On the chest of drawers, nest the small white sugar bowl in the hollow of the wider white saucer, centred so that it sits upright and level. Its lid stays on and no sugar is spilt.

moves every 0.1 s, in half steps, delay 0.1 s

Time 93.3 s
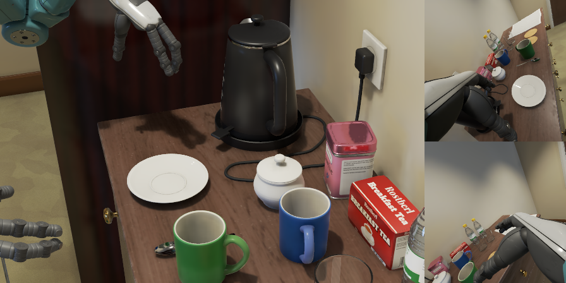C534 R443629410571535561566497425096t515488623i521606624m504606625e331652411 L464642533500600500413500549096t515512623i521394624m504394625e400640579

hold
L504502498497496500500
L510504492494490497500
L518508486490484496500
L525508482486478495500
L529510480483472495500
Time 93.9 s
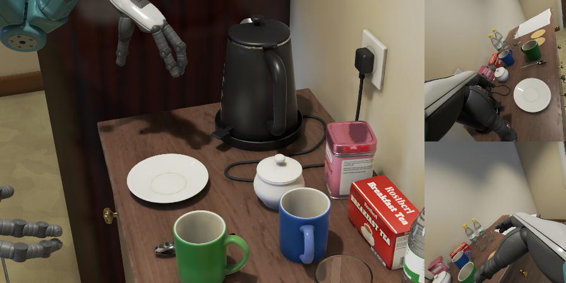C534 R443629410571535561566497425096t515488623i521606624m504606625e331652411 L467643531502600494409504541096t515512623i521394624m504394625e400642577

L532512477481470494500
L533512476481468494500
L533512473481468494500
L533512473481468494500
L531510475481468494500
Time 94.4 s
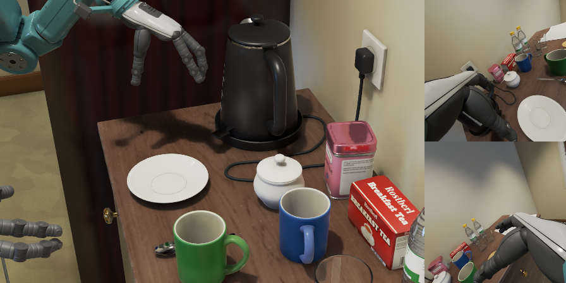C534 R443629410571535561566497425096t515488623i521606624m504606625e331652411 L477646524511597479402514512096t515512623i521394624m504394625e398648565

L531510475483468492500
L533512473481468491500
L533512473480468492500e494510468
L531512475481468494500e504502490
L531512475481468494500e507500495
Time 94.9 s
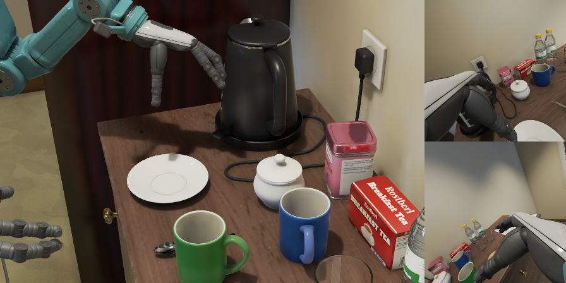C534 R443629410571535561566497425096t515488623i521606624m504606625e331652411 L486649516525591468404519479096t515512623i521394624m504394625e396653552

L531512475481468494500e509500490
L533512473481470494500e512500487
L531512472480470492500e516500485
L530514473480468492500e518500484
L531514475480468492500e523500481
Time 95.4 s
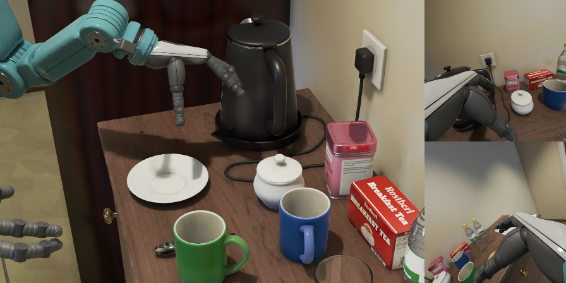C534 R443629410571535561566497425096t515488623i521606624m504606625e331652411 L495652509541583462416518449096t515512623i521394624m504394625e399653549

L533514473480468495500e527498479
L533516473480468495500e530496479
L531518475481468494500e530494479
L530520476480468492500e533494479
L532520477480468492500e534494474
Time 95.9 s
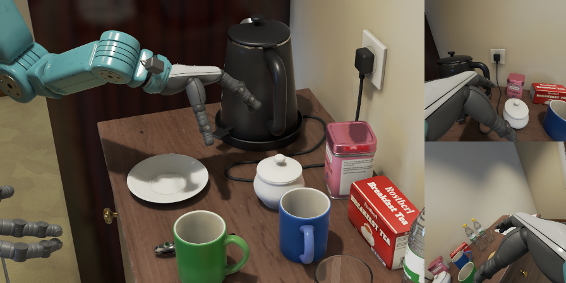C534 R443629410571535561566497425096t515488623i521606624m504606625e331652411 L505656502557573462436511424096t515512623i521394624m504394625e406652544

L532524480481468494500e530494468
L526526483483472495500e526492472
L519524491486478495500e522492488
L510514498491486498500e515494498
L503506503
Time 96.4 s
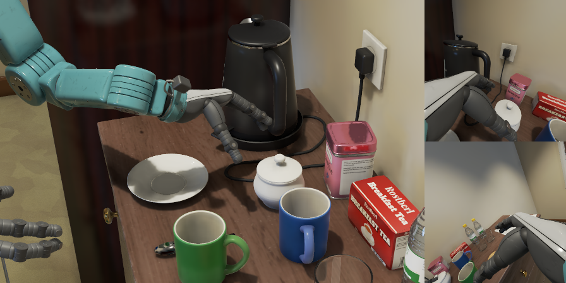C534 R443629410571535561566497425096t515488623i521606624m504606625e331652411 L512662498570564468458501409096t515512623i521394624m504394625e414650537

hold
hold
L501504499
L513522501
L526540502
L534558498
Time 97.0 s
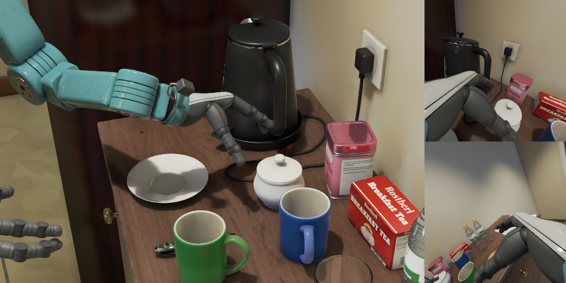C534 R443629410571535561566497425096t515488623i521606624m504606625e331652411 L513665498570564469459500409096t515512623i521394624m504394625e415650537

L536570493
L532566489e522490482
L524552489e527488492
L517534494e524488498
L508520497e517492499
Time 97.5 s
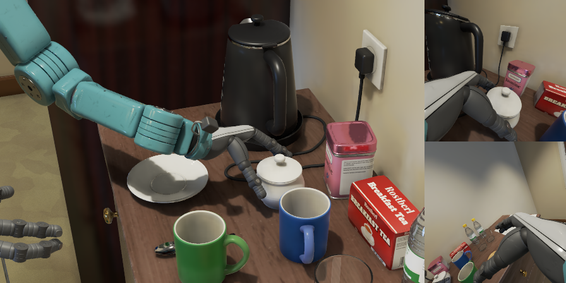C534 R443629410571535561566497425096t515488623i521606624m504606625e331652411 L522681497570564469459500409096t515512623i521394624m504394625e421647533

L504510498
hold
hold
hold
Lt500496501i500505501m500505500
hold
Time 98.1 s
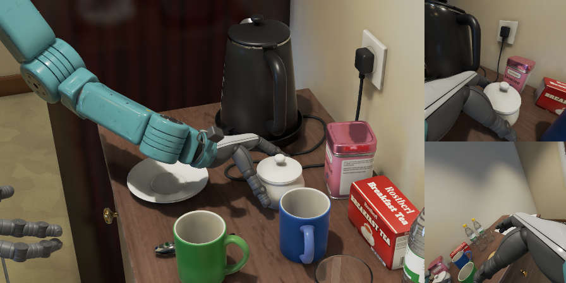C534 R443629410571535561566497425096t515488623i521606624m504606625e331652411 L523683496570564468459500409096t515512623i521395624m504394625e423646533

Lt500496501i500505501m500505500
Lt500494500i500505500m500505500
Lt500494500i500505500m500505500
Lt500495500i500504500m500505500
Lt500501500i500504500m500505500
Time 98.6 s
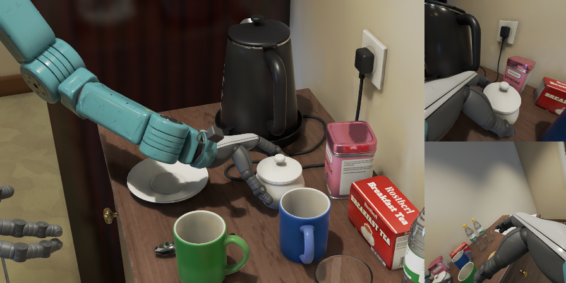C534 R443629410571535561566497425096t515488623i521606624m504606625e331652411 L523683496570564468459500409086t515504624i521404625m504403625e423646533

Li500500499m500505500
Li500499500m500505500
Lt500497500i500501500m500501500
Lt500488502i500507501m500502500
Lt500480502i500513501m500505500
Lt500476502i500515501m500508500
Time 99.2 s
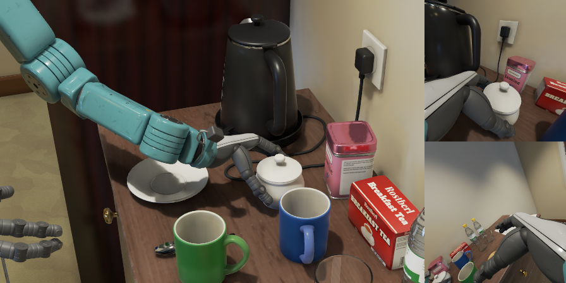C534 R443629410571535561566497425096t515488623i521606624m504606625e331652411 L523683496570564468459500409083t515504624i521406625m504407625e423646533

Lt500478501m500509500
L499492499i499515501
L497478497
L487460494
L470448489
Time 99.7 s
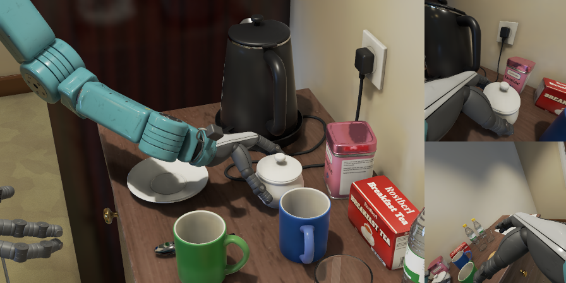C534 R443629410571535561566497425096t515488623i521606624m504606625e331652411 L523682496570564468459500409080t514502625i521407626m504407626e423646533

L448444483
L427450482t503478501e464516513
L413460488e454518518
L405472497e444520522
L404484510e438518530
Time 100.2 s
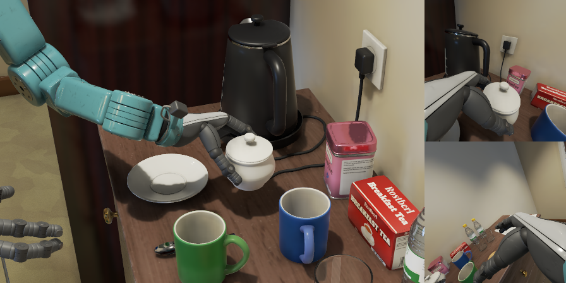C534 R443629410571535561566497425096t515488623i521606624m504606625e331652411 L508669492570564468459500409080t514502625i521407626m504407626e414650536

L405496524e434514543
L408506538e432510554
L414516549e431504564
L429524551e436496564
L446532548e449490556
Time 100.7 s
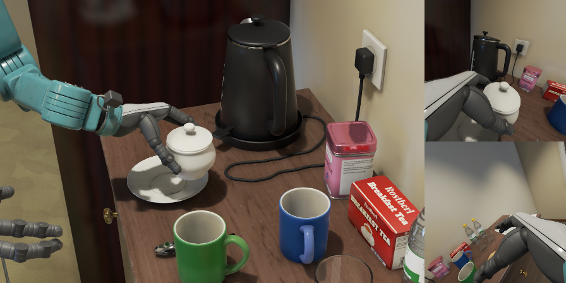C534 R443629410571535561566497425096t515488623i521606624m504606625e331652411 L483669500570564468459500409080t515502625i521407626m504407626e396653549

L462536536e462490541
L477534522e476494524
L488524510e488496510
hold
L500502500
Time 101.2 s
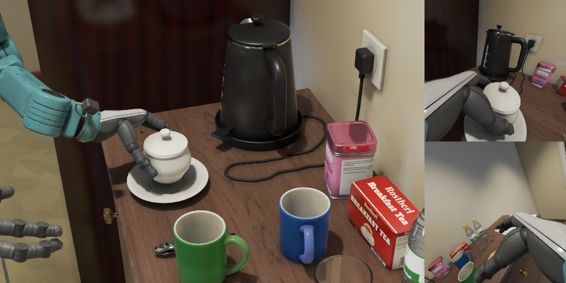C534 R443629410571535561566497425096t515488623i521606624m504606625e331652411 L473677508570564468459500409080t515502625i521407626m504407626e387651558

L500500500
hold
L500502500
L499510499
L500514497
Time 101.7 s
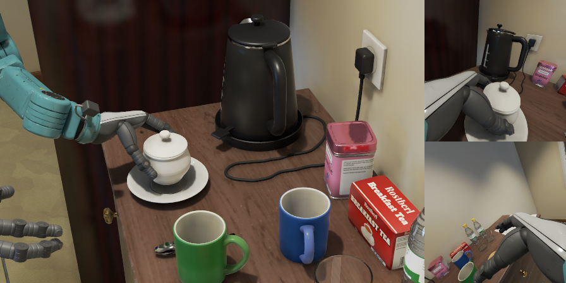C534 R443629410571535561566497425096t515488623i521606624m504606625e331652411 L473678508570564468459500409080t515502625i521407626m504407626e387651558

L499516499
L500512500
L500508500
L500504500
hold
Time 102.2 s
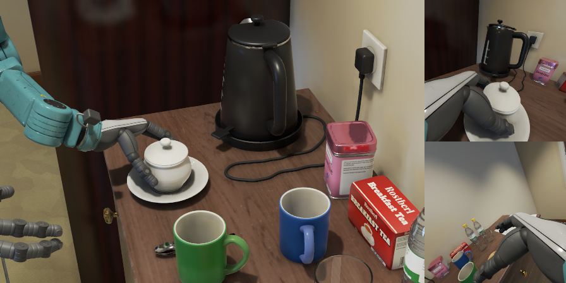C534 R443629410571535561566497425096t515488623i521606624m504606625e331652411 L473682508570564468459500409080t515502625i521407626m504407626e387651558

hold
Lt501489501i500507501m500504500
Lt499500500i500501500m500500501
Lt500501500i500499500m500499500
L500498500t500501500i500498500m500498500
Lt500501500i500498500m500498499
Lt500502500i500498500m500497500
L500498500t500506499i500491499m500490500
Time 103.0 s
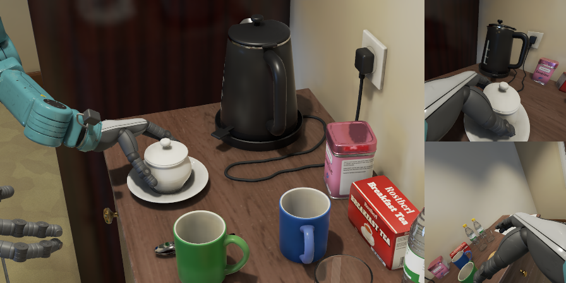C534 R443629410571535561566497425096t515488623i521606624m504606625e331652411 L473681508570564468459500409085t515505624i521404626m503404626e386651558

L500496500t500506499i500491499m500490500
L500486500
L500472500t500502499m501497499
L500452500e506500503
L500434500e513500501
